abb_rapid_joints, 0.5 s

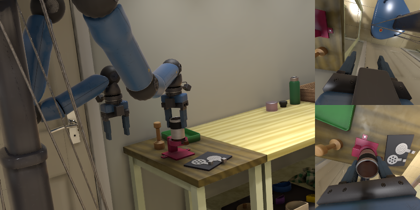R joints -42 36 62 0 -97 -167, 502 158 130, 0 0 -100, 48 -87 0, 54. L joints -3 -25 137 0 -111 -84, 267 205 136, 0 0 -100, -100 -5 0, 66. Torso joints 817. Base. Camera -313 -1189 553, 47 86 -21, 86 -50 -10
T_ROB_R: MoveAbsJ [-41.6,35.9,61.5,-0.2,-97.1,-167.4], vmax, fine, tool0;
T_ROB_R: g_MoveTo 53.8;
T_ROB_L: MoveAbsJ [-3.4,-25.4,136.8,0.0,-111.5,-83.6], vmax, fine, tool0;
T_ROB_L: g_MoveTo 66.0;
Set_torso [817.3];
Set_base [0.0,0.0,0.0];

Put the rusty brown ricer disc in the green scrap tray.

T_ROB_R: MoveAbsJ [-33.4,31.6,73.0,0.2,-104.6,-166.4], vmax, fine, tool0;
T_ROB_R: g_MoveTo 44.0;
T_ROB_L: MoveAbsJ [-4.9,-22.7,134.8,0.0,-112.2,-82.0], vmax, fine, tool0;
T_ROB_L: g_MoveTo 36.0;
Set_base [0.1,0.0,0.0];
